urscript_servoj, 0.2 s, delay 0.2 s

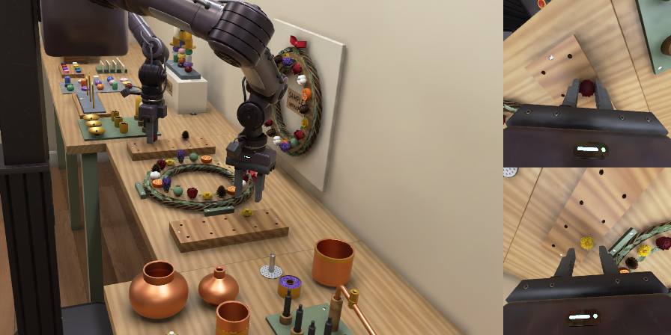R joints 72 52 -108 103 -60 -18 94, 389 -235 87, 0 0 -100, -69 72 0, 42. L joints 54 72 -107 114 -44 -29 87, 267 302 42, 0 0 -100, 56 83 0, 26. Torso joints 857. Base. Camera -73 -1307 664, 37 84 -40, 93 -37 7
servoj([1.2539, 0.9156, -1.8919, 1.8043, -1.0440, -0.3150, 1.6444]) # right
rq_move(157) # right
servoj([0.9387, 1.2561, -1.8666, 1.9878, -0.7639, -0.5019, 1.5222]) # left
rq_move(194) # left
set_torso([0.857])
set_base([0.000, 0.000, 0.0000])

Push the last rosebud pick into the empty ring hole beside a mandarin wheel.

servoj([0.9783, 1.3154, -1.8294, 2.0763, -0.8555, -0.5010, 1.5678]) # left
rq_move(254) # left
set_base([0.000, 0.000, 0.0001])
